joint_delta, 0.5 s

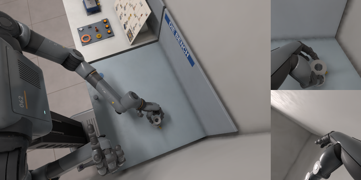R joints -32 12 -7 136 2 62 95, 304 -245 1371, 10 70 70, 26 -70 66, 96, tips 17 -13 122, 29 106 123, 6 107 125, -18 107 121. L joints 31 3 -67 64 -6 -37 109, 538 -193 874, 0 -62 -79, -99 -14 10, 23, tips 16 -20 123, 26 -74 125, 6 -45 63, -14 -42 56. Torso joints 814. Camera 402 -292 1772, 9 32 -94, 94 -35 -3

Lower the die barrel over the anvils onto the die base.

R499500500500500501500500 L499473501440477533514485t507474493i498526492m500500500r500500500
